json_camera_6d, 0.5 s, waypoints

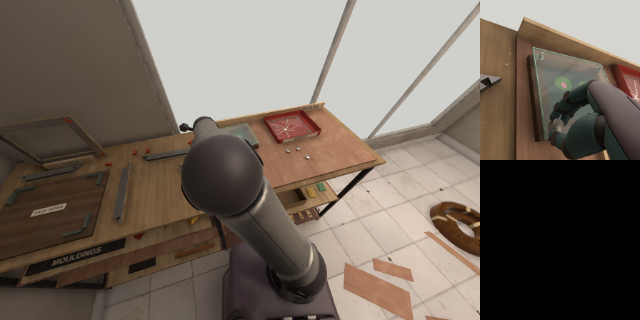R -100 -52 748, -1 65 76, 26 -73 63, 10, tips 15 35 123, 24 60 125, 6 61 124, -10 43 56, -22 42 51. Base. Camera 610, 0 -64 -77
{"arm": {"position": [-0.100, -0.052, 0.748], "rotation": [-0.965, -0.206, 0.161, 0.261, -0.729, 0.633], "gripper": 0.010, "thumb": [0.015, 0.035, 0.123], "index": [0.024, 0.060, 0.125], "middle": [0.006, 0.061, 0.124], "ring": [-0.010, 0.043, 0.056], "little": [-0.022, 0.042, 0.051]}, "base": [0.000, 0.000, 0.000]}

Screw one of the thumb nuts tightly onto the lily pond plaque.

{"arm": {"position": [-0.100, -0.055, 0.747], "rotation": [-0.363, -0.712, 0.601, 0.932, -0.280, 0.230], "gripper": 0.000, "thumb": [0.016, 0.047, 0.120], "index": [0.023, 0.054, 0.123], "middle": [0.005, 0.055, 0.121], "ring": [-0.010, 0.043, 0.056], "little": [-0.021, 0.042, 0.051]}, "base": [0.000, -0.001, 0.000]}
